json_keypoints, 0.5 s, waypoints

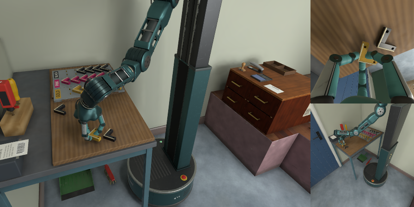R 509 285 915, 0 0 -100, -50 87 0, 16, tips 0 -16 151, 14 8 151, -14 8 151. Base. Camera 559 945 1487, -37 -75 -55, -91 40 6
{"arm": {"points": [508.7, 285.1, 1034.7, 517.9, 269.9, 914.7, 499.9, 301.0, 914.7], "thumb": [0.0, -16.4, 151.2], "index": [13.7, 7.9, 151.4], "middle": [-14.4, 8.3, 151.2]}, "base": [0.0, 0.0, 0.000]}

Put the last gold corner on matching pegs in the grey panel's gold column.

{"arm": {"points": [523.0, 200.3, 1052.7, 528.3, 191.4, 932.7, 517.8, 209.5, 932.7], "thumb": [0.0, -5.1, 145.4], "index": [-1.3, -1.1, 143.4], "middle": [0.7, -0.3, 142.6]}}
